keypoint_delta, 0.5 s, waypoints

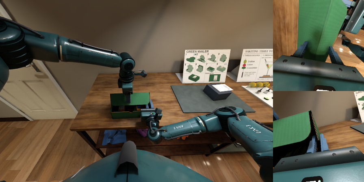R 75 426 386, -5 -2 100, 100 2 5, 14. L -46 363 372, -1 99 11, 8 11 -99, 70. Base. Camera 529, 0 66 75, 100 0 0

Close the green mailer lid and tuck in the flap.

R544475446490535496499534498 L500492504501493485502508477 B500500500
